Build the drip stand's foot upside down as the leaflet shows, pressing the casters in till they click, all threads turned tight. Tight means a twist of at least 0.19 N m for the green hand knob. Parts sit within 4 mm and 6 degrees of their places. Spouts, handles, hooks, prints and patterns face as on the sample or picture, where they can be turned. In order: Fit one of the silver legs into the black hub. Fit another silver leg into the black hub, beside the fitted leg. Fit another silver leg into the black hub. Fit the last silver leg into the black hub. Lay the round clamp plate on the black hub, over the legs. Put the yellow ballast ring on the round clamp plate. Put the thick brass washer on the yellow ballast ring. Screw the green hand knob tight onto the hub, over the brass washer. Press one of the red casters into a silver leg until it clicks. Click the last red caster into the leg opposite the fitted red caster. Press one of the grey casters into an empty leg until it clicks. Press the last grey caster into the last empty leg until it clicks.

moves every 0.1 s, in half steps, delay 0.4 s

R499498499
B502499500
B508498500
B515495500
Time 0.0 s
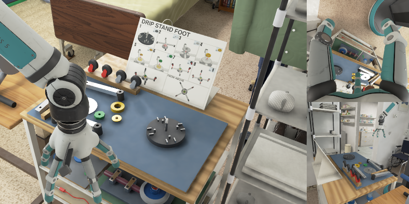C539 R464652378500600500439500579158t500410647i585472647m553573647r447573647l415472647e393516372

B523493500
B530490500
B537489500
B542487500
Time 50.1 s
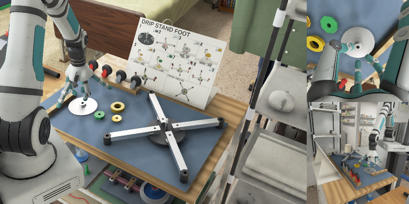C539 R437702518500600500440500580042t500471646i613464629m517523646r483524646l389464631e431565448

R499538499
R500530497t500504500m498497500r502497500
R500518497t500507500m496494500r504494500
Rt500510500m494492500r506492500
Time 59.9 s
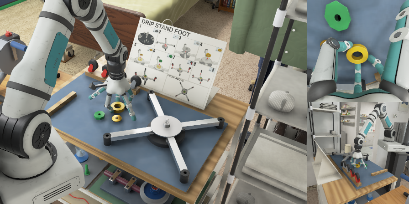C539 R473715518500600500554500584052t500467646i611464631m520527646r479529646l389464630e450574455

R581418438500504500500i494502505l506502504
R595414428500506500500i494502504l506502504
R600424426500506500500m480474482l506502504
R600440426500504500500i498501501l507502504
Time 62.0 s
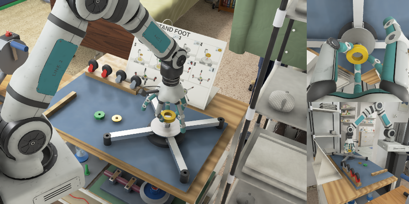C539 R522694482501600501561499579050t500469645i589471645m519526645r479529646l411471645e465563430

R499510496
R499510499
R499508499
R500506497t500534480m479475482r523471480
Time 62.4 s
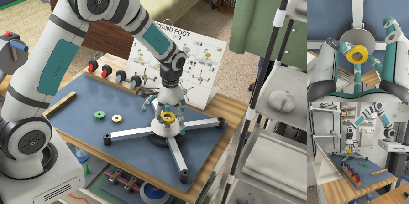C539 R522696482501600501561499579050t500469645i589471645m519526645r479529646l411471645e466564431

R500508497
R500510497
R500510497
R500508497
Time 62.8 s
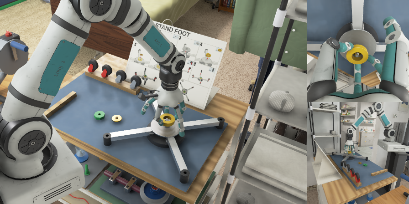C539 R522698482500600501561499579050t500469645i589471645m519526645r479529646l411471645e467565432

R500508497
R499508499
R499506499
R500504497
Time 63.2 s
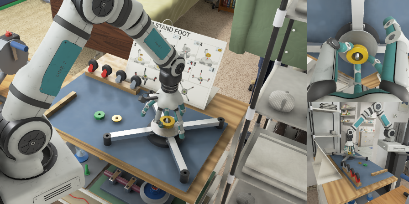C539 R522701482500600501561499579050t500469645i589471645m519526645r480529646l411471645e468567433

R500502497
R500500497
hold
Rt500533480m478475482r522470479
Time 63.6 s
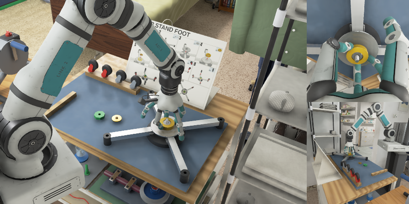C539 R522703482500600501561499579050t500469645i589471645m519526645r480529646l411471645e469568433

hold
Rt500523489m484483490r516479489
Rt500506498m496496498r504495498
Rt500499500m501500500r500501500
R499498496m501500500
R500494497m501500500
R500488497t500500499m500501500r500501500
R496476498t500502500m499499500r501499500
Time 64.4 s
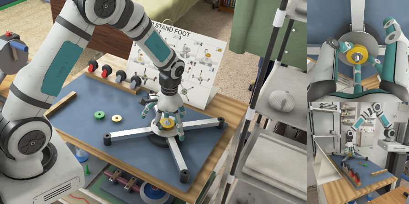C539 R522703482501600501561499579054t500466645i589471645m520528646r478530646l411471645e469568433

R486460502503494500500t500502499
R470452509503486500500
R443464518500474500500t500498501i510496494m501501500l489497494
R415482530499462501500t500497501i516495491m501502500l484495491
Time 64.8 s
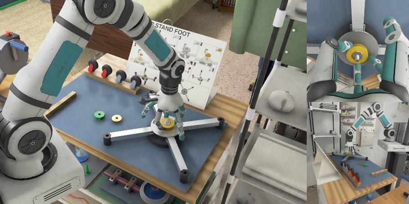C539 R522700482501600501561499579054t500467645i589471645m520528646r478531646l411471645e468566432

R394494536499452501500t500496502m502502501r499500501
R385500538500446500500i512496492m501502501l488496491
R381512540500444500500i509497492r499500500l491497492
R385526538499446501500i507497494
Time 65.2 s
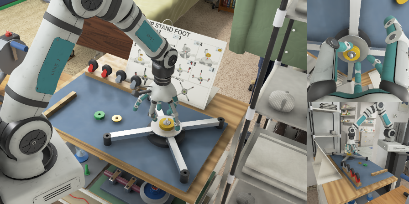C539 R511694486500600501546499589054t500466645i597469641m520528646r479530646l403468641e460561431

R400540533500454503500i505498495l495498496
R420542525501464501500
R451530515501478501500
R477516505501488501500
